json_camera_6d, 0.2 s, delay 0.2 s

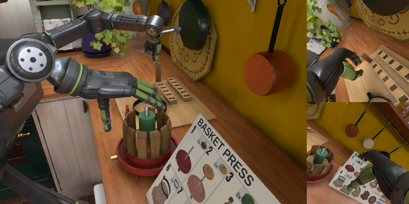R -48 26 504, 31 75 59, 87 -47 13, 96, tips 15 -12 123, 21 106 124, 4 106 125, -13 107 122, -28 104 102. L 14 -210 1151, 3 84 54, 12 53 -84, 21, tips 15 -29 124, 23 -65 125, 6 -65 125, -10 -40 66, -21 -39 60. Base. Camera 1502, -1 -86 -51
{"right": {"position": [-0.048, 0.026, 0.504], "rotation": [-0.371, -0.474, 0.798, 0.875, -0.467, 0.130], "gripper": 0.096, "thumb": [0.015, -0.012, 0.123], "index": [0.021, 0.106, 0.124], "middle": [0.004, 0.106, 0.125], "ring": [-0.013, 0.107, 0.122], "little": [-0.028, 0.104, 0.102]}, "left": {"position": [0.014, -0.210, 1.151], "rotation": [0.992, -0.087, 0.088, 0.121, 0.530, -0.839], "gripper": 0.021, "thumb": [0.015, -0.029, 0.124], "index": [0.023, -0.065, 0.125], "middle": [0.006, -0.065, 0.125], "ring": [-0.010, -0.040, 0.066], "little": [-0.021, -0.039, 0.060]}, "base": [0.000, 0.000, 0.000]}

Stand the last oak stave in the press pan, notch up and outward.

{"right": {"position": [-0.048, 0.026, 0.504], "rotation": [-0.372, -0.475, 0.798, 0.875, -0.466, 0.131], "gripper": 0.096, "thumb": [0.015, -0.012, 0.123], "index": [0.021, 0.106, 0.124], "middle": [0.004, 0.106, 0.125], "ring": [-0.013, 0.107, 0.122], "little": [-0.028, 0.104, 0.102]}, "left": {"position": [0.027, -0.227, 1.217], "rotation": [0.949, -0.160, 0.270, 0.314, 0.513, -0.799], "gripper": 0.021, "thumb": [0.015, -0.028, 0.124], "index": [0.023, -0.065, 0.125], "middle": [0.006, -0.065, 0.125], "ring": [-0.010, -0.040, 0.065], "little": [-0.021, -0.039, 0.060]}, "base": [0.000, 0.000, 0.000]}
